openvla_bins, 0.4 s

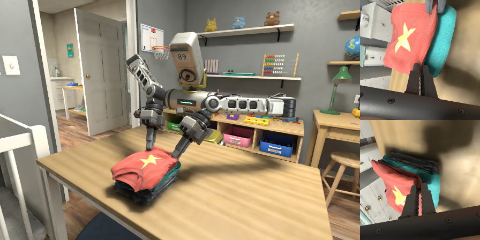R -109 95 660, -6 96 -28, 30 28 91, 7. L -12 115 600, -58 80 -17, 41 47 79, 4. Base. Camera 1143, 2 -96 -26

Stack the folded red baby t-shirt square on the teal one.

130 131 135 128 128 128 17 130 131 134 128 128 128 9 128 128 128
